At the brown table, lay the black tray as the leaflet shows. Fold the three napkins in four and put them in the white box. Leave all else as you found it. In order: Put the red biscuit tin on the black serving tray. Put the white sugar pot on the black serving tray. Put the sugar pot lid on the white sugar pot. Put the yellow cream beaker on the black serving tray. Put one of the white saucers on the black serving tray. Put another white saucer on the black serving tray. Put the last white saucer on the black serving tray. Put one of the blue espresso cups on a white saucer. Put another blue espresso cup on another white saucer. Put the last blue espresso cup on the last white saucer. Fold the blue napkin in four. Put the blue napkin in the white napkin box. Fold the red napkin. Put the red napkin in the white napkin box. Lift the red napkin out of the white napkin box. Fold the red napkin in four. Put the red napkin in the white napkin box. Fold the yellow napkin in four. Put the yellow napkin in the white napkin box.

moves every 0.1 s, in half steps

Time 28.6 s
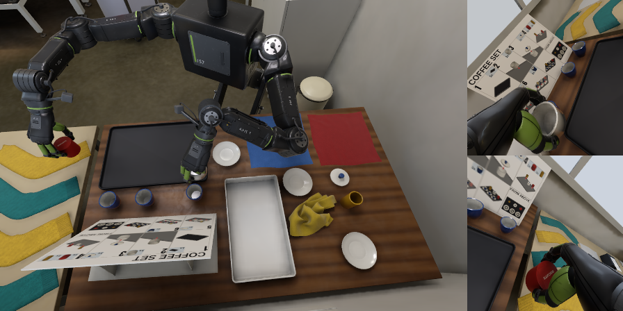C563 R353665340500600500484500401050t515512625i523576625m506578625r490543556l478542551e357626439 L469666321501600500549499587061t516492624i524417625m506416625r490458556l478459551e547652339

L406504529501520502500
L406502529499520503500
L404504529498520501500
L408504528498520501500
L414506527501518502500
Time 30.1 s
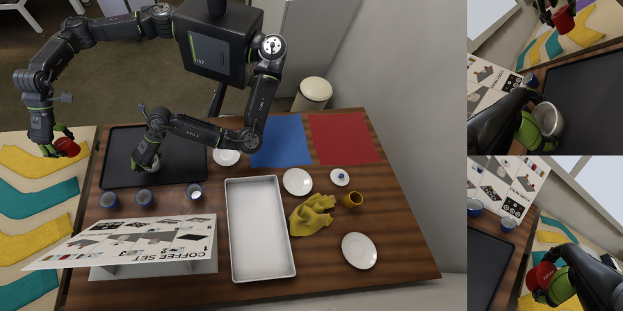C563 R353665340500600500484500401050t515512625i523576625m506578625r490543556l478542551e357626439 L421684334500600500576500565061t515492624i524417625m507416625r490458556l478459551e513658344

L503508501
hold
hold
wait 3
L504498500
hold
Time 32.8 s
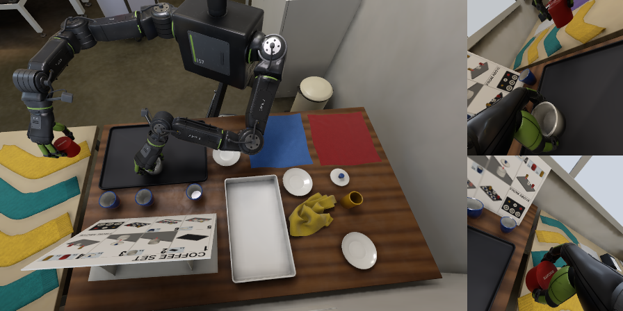C563 R353665340500600500484500401050t515512625i523576625m506578625r490543556l478542551e357626439 L421689334500600500576500565062t515493624i524416626m506416625r490458556l478459551e514661345

Rt502522497i499490498 Lt500504500i500496500m500496500
Lt500509500i500489500m500490500r500501502l500501502
Lt500511500i500488500m500488500r500503503l500501504
Lt500507500m500492500r500501506l500501503
Lt500502500r500501504l501501505
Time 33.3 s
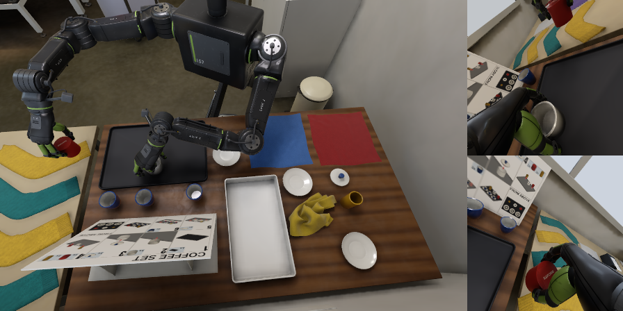C563 R353665340500600500484500401050t516512625i524576625m506578625r490543556l478542551e357626439 L421690334500600500576500565087t515505624i524403626m506403625r490460561l478460555e515661345

hold
Lr500500502l501501504
Lr500500502l500500502
Lr500500502
Lr500500502
L503494501r500500502
L503490501
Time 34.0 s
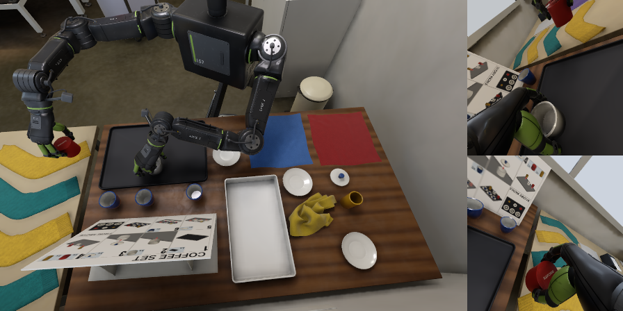C563 R353665340500600500484500401050t516512625i524576625m506578625r490543556l478542551e357626439 L421689334500600500576500565087t515504624i524402626m506403625r490460565l478461559e515661345

L503484501
L503476501
L503468501
L501460502
L503452501
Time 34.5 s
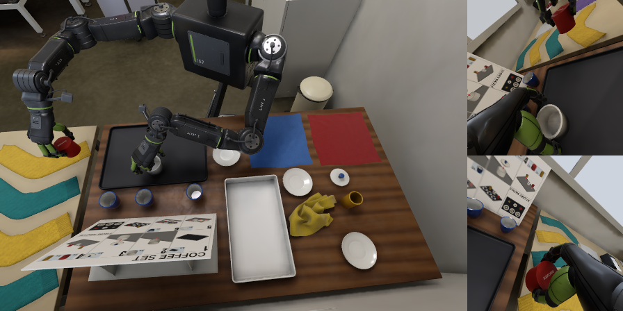C563 R353665340500600500484500401050t516512625i524576625m506578625r490543556l478542551e357626439 L421683334500600500576500565087t515504624i524402626m506403625r490460566l478461559e513658344

L506448500
L514448499500498500500t500499500i500501500e499470487
L527454498500494500500
L542462498500490500500t500496501m500502500
L558470494500488500500t500499500m500501500
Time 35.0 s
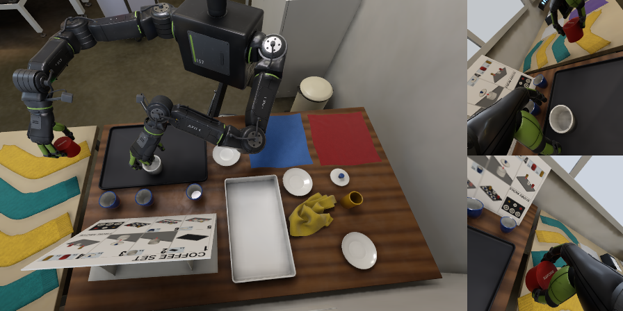C563 R353665340500600500484500401050t516512625i524576625m506578625r490543556l478542551e357626439 L427670333500600500573500568084t515503624i524403626m506403625r490460566l478461559e515652341

L572478493500486500500t500497500i500501500
L586486494500484500500t500492501i500504501m500503500r500500498l501500499
L594490493502482499500t500498500i500501500m500502500r500499500l501500500
L598492492502480499500t500502500i500501500r500500501
L600494491499478498500t500501500i500499500m500501500r500500501
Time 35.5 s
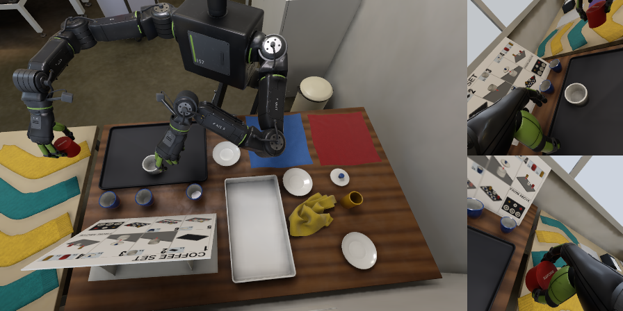C563 R353665340500600500484500401050t516512625i524576625m506578625r490543556l478542551e357626439 L450666331499600500561501579078t515498625i524406626m506406625r490460566l479461559e533654339

L602494492499480498500t500493500i500502500m500504500r500500499l500500499e585484499
L602494492502480499500t500499500i499500500m500501500r499500500l500501500e594468499
L601494490502480499500t500493500i500504500m500504500r500500499l500500499e595472507
L602494492502480499500t500502500i500499500m500501500r500500501l500500501e593478517
L602492492499478498500t500495500i500502500m500504500r500500499l500500499e593482523
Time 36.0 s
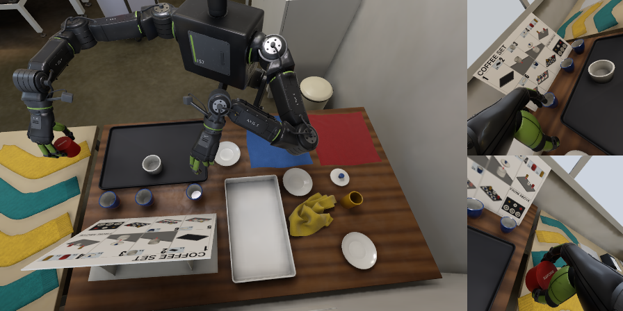C563 R353665340500600500484500401050t516512625i524576625m506578625r490543556l478542551e357626439 L475665329499600500546500589070t515494625i523408626m506409625r490460565l479461559e558648341

L600492491499478498500t500504499m500499500r500500501l500500501e587484530
L600494491502480499500e591480539
L600494493502480499500t500501500i500499500m501500500
L600494493500480500500t500501500i500501500m500501500
L600496493499480498500t500498500i500499500m500501500
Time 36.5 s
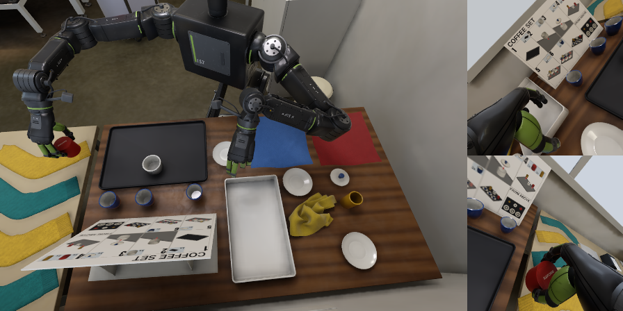C563 R353665340500600500484500401050t516512625i524576625m506578625r490543556l478542551e357626439 L505664326499600500525500597072t515496625i523408626m506410625r490460566l479461560e584642353

L601498495501480497500t500492500i500502500m500503500r500500499l500500499
L600500497502480499500t500498500i500503500r500499500l501500500
L601502499500480500500m500502500r500499500
L599504500500480500500t500501500i500502500m500502500r500500501
L599506500500480500500i500503500
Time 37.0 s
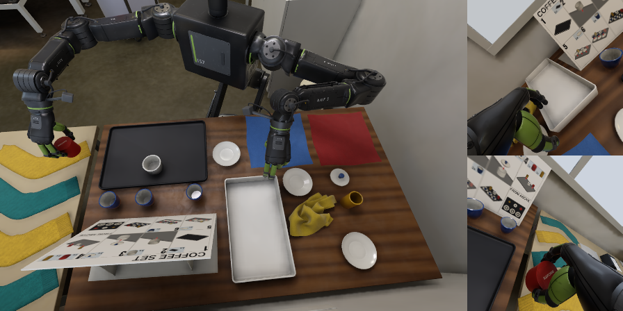C563 R353664340500600500484500401050t516512625i524576625m506578625r490543556l478542551e357626439 L533665325500600500506500600066t515493625i523411626m506413625r490459566l479461560e606623378

L600508502500480500500t500498500m500503500e530414602
L600506502500480500500t500498500i500503500
L600506502498480501500t500497500i500503500m500503500
L600508502500480500500i500503500
L600508502500480500500t500496500i500503500m500503500
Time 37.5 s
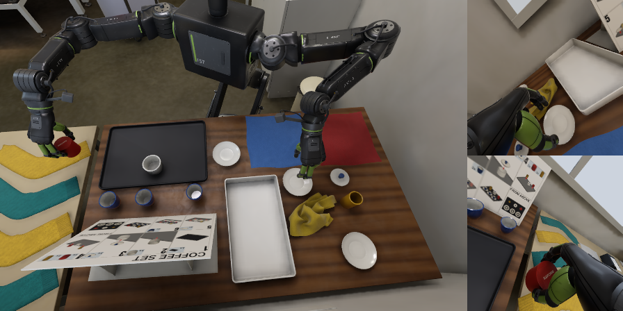C563 R353665340500600500484500401050t516512625i524576625m506578625r490543556l478542551e357626439 L560667325500600500487500599058t515490625i523416626m506417625r490460567l479461560e610603404

L599508500499480498500t500498500i500500499m500501500r500500499
L599506500499480498500t500493499i500503499m500504499r500500498l500500499
L598506502500480500500t500498500i500501500m500502500r500500499l499500500
Rt500522497i500491499 L596508503500482500500t500493499i500504500m500505499r500500499l500500499
L592510500499482498500t500498500i500501500m500501500r500500501l500500501e498498522
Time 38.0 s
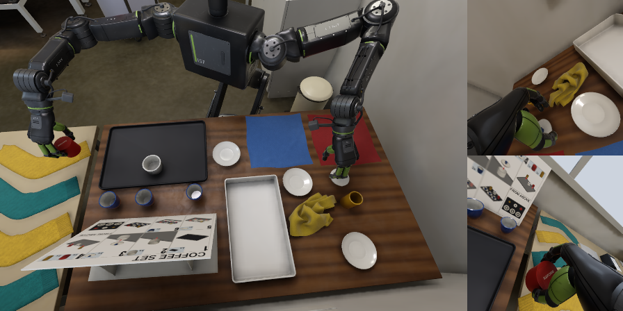C563 R353664340500600500484500401050t516512625i524576625m506578625r490543556l478542551e357626439 L588670325499600500469500595049t515484624i523419625m506421625r490460565l479461559e608597416

L582514500499484498500t500493500i500504500m500503500r500500499l500500499e501504513
L571520500500486500500t500499500i500502500m500501500r500500501l500500501
L555524502500488500500t500493500i500505500m500504500r500500499l500500499
L537530502499492498500t500503500i500501500m500500501r500500501l500500501
L524534501499494498500
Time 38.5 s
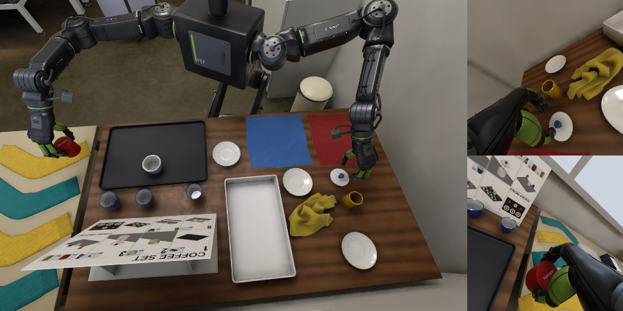C563 R353664340500600500484500401050t515512625i525576625m506578625r490543556l478542551e357626439 L605675325499600500458500591038t515478624i523424625m506425625r490460565l478461559e609598417

L513534499m500499500
L502530499
Rt502522496i498491498m499489497 L499526503
L499518503
L498510501
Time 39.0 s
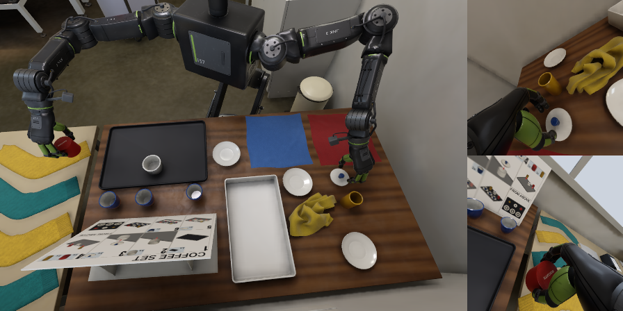C563 R353664340500600500484500401050t516513624i524576625m505578625r490543556l478542551e357626439 L607685325500600500456500590044t515482624i523423625m506424625r490460566l478461560e610601414

L500504500
hold
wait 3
L498498501
L496498501
hold
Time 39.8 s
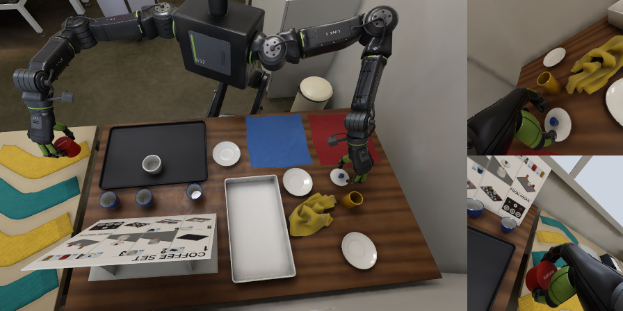C563 R353664340500600500484500401050t516513624i524576625m505578625r490543556l478542551e357626439 L607686325500600500456500590044t515482624i523423625m506424625r490460566l478461560e610601414

L498498501
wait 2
L498500501i500501500
L498504501t500499500i501500500
L500508500t500494500i500502500m500503500r500500499l501500499
L501512502t500497500i500503500r499500500l501500500
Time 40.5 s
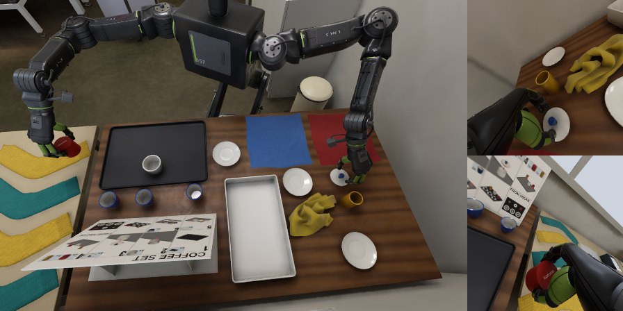C563 R353664340500600500484500401050t516513624i524576625m505578625r490543556l478542551e357626439 L607687325500600500457500590039t515479624i524425625m506425625r490460566l479461560e610602413

L501516502t500495500r500500499l500500499
Rt500521497i499490499 L500518500t500499500i500503500m500502500r500500501l500501500
L498518501t500496500m500503500r500499500l500500499
L498514501t499500500m500502500r500500501l500500501
L501510502t500495499i500502499m500502499r500500499l500499500
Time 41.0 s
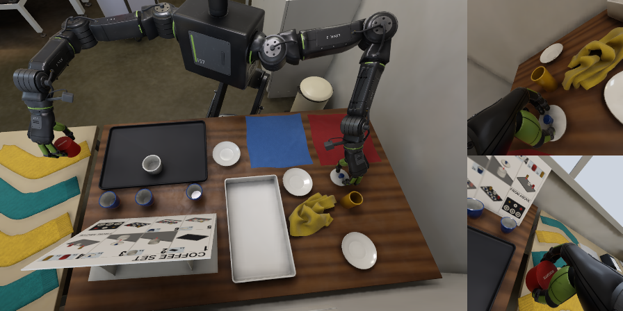C563 R353664340500600500484500401050t515512624i524576625m505578625r490543556l478542551e357626439 L607692325500600500456500590032t515476624i524428625m506429625r490460566l478461559e611604411

L500504500t500502500i500501500m500499500r500501500
L498500501m500499500
Ll501500500
Lr500499500
hold
Lt500496500i500504500m500504500
hold
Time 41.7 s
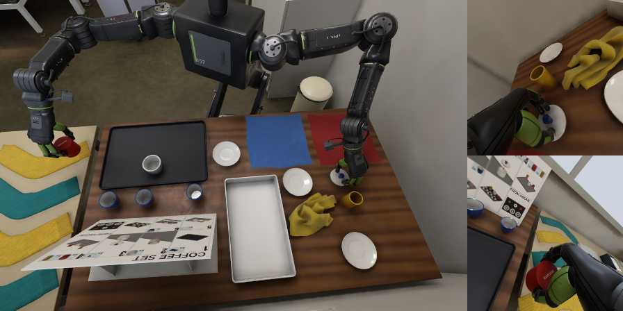C563 R353664340500600500484500401050t515512624i524576625m505578625r490543556l478542551e357626439 L607693325500600500456500590034t515478624i524429625m506429625r490460566l479460559e611605411

Lt500496500i500504500m500504500
Lt500496500i500504500m500504500
Li500504500m500504500
Lt500497500i500505500m500504500
Lt500497500i500505500m500504500
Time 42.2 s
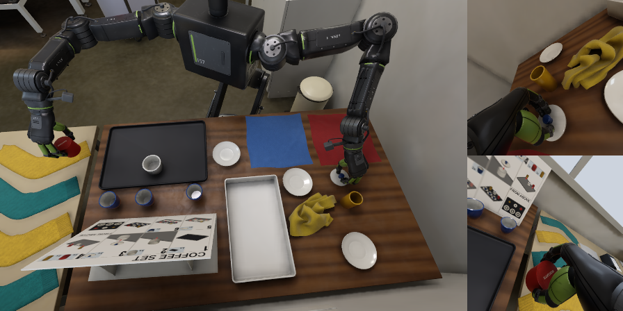C563 R353664340500600500484500401050t515512624i524576625m505578625r490543556l478542551e357626439 L607693325500600500456500590020t515471624i524437625m506436625r490460566l479460559e611605411

Lt500496500i500505500m500504500
Li500505500m500504500
Lt500501500i500505500m500504500
Li500500499m500504500
Li500499499m500505500
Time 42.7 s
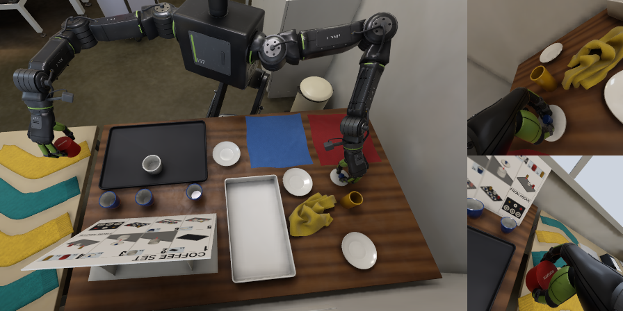C563 R353664340500600500484500401050t515512624i524576625m505578625r490543556l478542551e357626439 L607693325500600500456500590014t515471624i524442626m506442625r490460566l479460559e611605411

Li500498500m500505500
Lt500494499i499503500m500501499
Lt501488497i499506499m500502498r500500498l500500498
Lt501483495i499508497m500505496r500500497
Lt501488497i499506498m500505497r500500497l500500497
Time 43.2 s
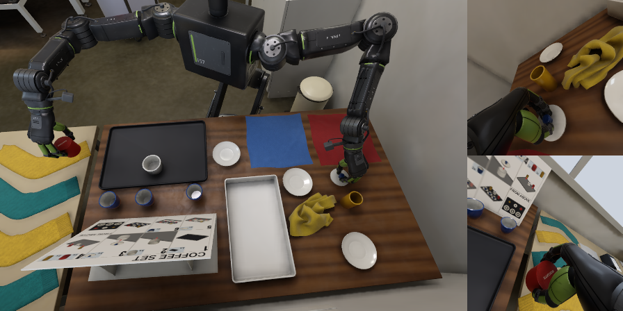C563 R353664340500600500484500401050t515512624i524576625m505578625r490543556l478542551e357626439 L607693325500600500456500590010t515468624i524443625m506444625r490460564l479460558e611605411

Li499506498m500506497r500500497
Lm499505498r500500497l501500498
Lr500500497l501499498
hold
Lr500500497l500500498
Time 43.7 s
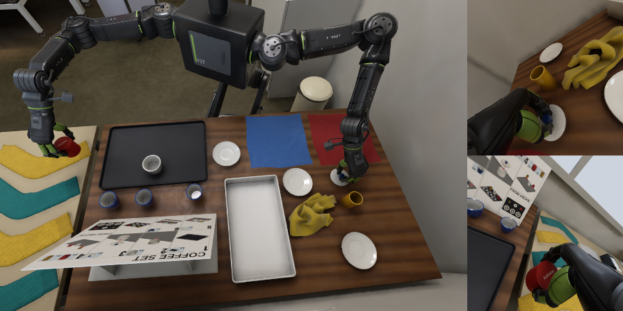C563 R353664340500600500484500401050t515512624i524576625m505578625r490543556l478542551e357626439 L607693325500600500456500590009t515468624i524443625m506444625r490460560l479459554e611605411

L498494501
L498490501r500499498l500500498
L501480502
L501472502
L499464503r499499499l500499499
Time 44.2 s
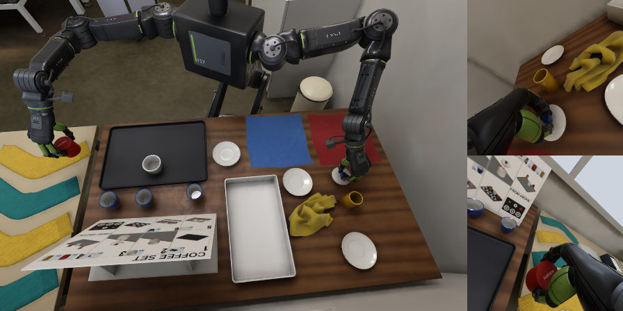C563 R353664340500600500484500401050t515512624i524576625m505578625r490543556l478542551e357626439 L607688325500600500457500590009t515468624i524443625m506444625r491459557l479460552e611603412

L498456501t501488496i498507497m500505497
L498450501t501486495i498508497m500506497r499499499
L494448500500502500500t501484495i498509497m500507497r500499499e494486517
L481452501500504500500
L468458502500506500500r500499499
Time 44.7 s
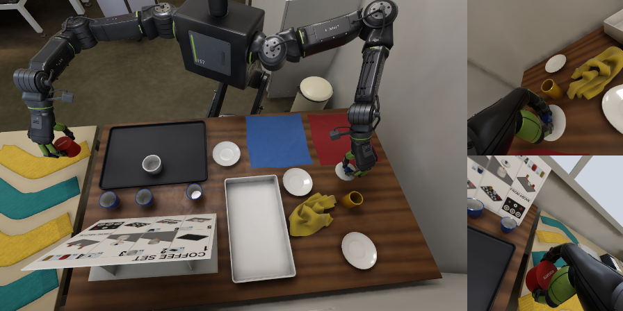C563 R353664340500600500484500401050t515512624i524576625m505578625r490543556l478542551e357627439 L604676325500600500458500591009t515468624i524443625m506445625r490458556l478459551e609598417

L453466501500510500500m500506497
L438474501500512500500
L421480501500514500500
L408486500500518500500
L403490500501520502500
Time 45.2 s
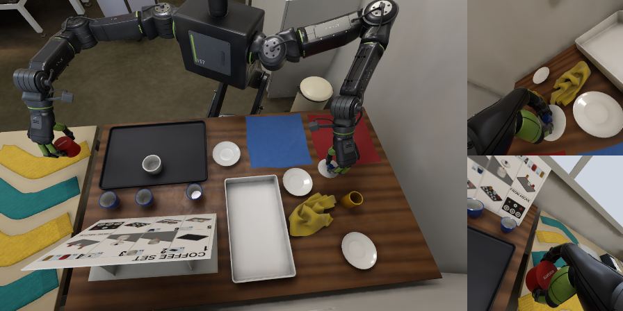C563 R353664340500600500484500401050t515512624i524576625m505578625r490543556l478542551e357626439 L584670325500600500471500596009t515467624i524443625m506445625r490457556l478459551e609597415

L399490499501520502500
L397490502500520500500
L397492502500520500500
L397492500500520500500
L397492502500520500500
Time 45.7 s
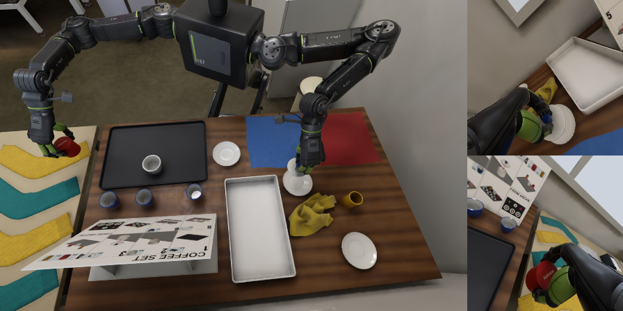C563 R353664340500600500484500401050t515512624i524576625m505578625r490543556l478542551e357626439 L555668325501600500490500600008t515467624i524443625m506445625r490457556l478459551e610604401

Rt500522497i498490498m501489497 L399492501501520502500
L397490502501522502500
L397490502500522500500
L397492502500520500500
L398494504500520500500e438602391
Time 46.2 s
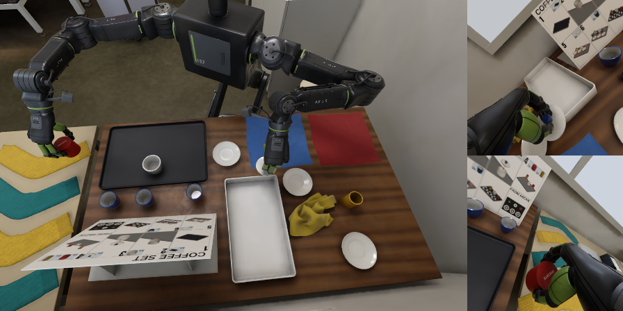C563 R353665340500600500484500401050t515512624i524576625m506578625r490543556l478542551e357626439 L527666325500600500510500600008t515467624i524443625m506445625r490457556l478459551e604626375

L398494504500520500500
L397494506498522501500
L397496511500522500500
L399496510500522500500
L399498510501522502500
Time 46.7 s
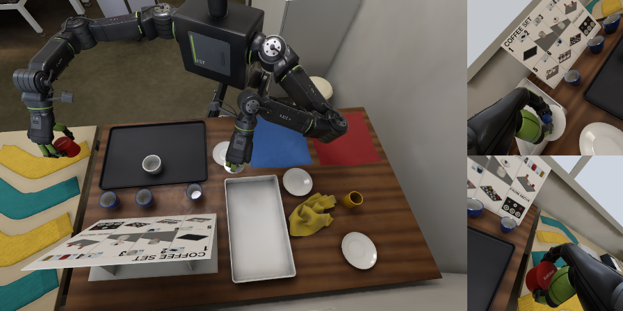C563 R353665340500600500484500401050t515512624i524576625m506578625r490543556l478542551e357627439 L498666327500600500530500595008t515467624i524443625m506445625r490457556l478459551e580645351

L399500512499520503500
Rt502522497 L399500512498520501500
L399500512500522500500
L399498512500522500500
L399498512499520503500
